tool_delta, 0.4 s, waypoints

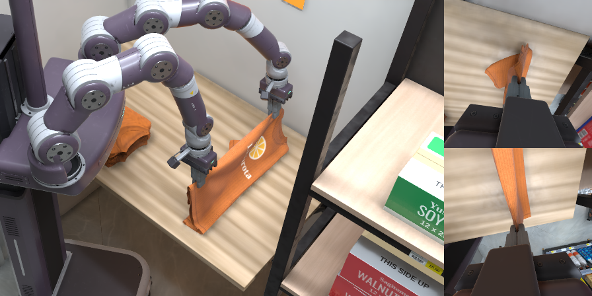R 58 1354 1133, 7 100 -7, 79 -10 -60, 5. L 291 1352 1436, 8 99 -6, 79 -10 -60, 5. Base. Camera 1519, 7 73 68, 100 -9 0

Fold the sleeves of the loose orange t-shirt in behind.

R499478514495499500502 L499477516495499500502 B500500500
